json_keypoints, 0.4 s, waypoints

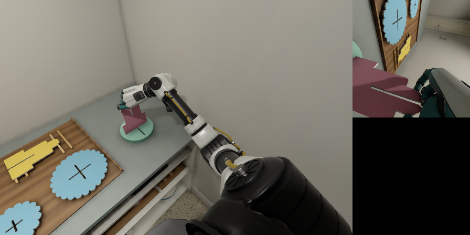R 616 -315 200, 86 -2 -51, -1 100 -5, 26, tips 17 20 106, 16 76 108, 7 45 62, -11 43 56, -22 42 51. Base. Head -45 45. Camera 51 -62 678, 50 -50 -71, -71 -71 0
{"arm": {"points": [512.4, -313.1, 261.6, 615.8, -338.1, 201.6, 615.4, -292.4, 199.3], "thumb": [16.5, 19.9, 106.5], "index": [16.3, 76.1, 107.6], "middle": [6.5, 45.2, 62.4], "ring": [-10.5, 43.1, 55.9], "little": [-22.1, 41.6, 51.1]}, "base": [0.0, 0.0, 0.000], "head": [-0.784, 0.785]}

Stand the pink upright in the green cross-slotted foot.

{"arm": {"points": [511.8, -327.5, 249.4, 615.2, -341.7, 188.2, 614.9, -310.5, 188.4], "thumb": [17.5, 37.0, 100.8], "index": [19.4, 58.2, 100.7], "middle": [6.5, 45.2, 62.3], "ring": [-10.7, 43.3, 55.6], "little": [-21.4, 41.8, 51.8]}, "head": [-0.782, 0.786]}
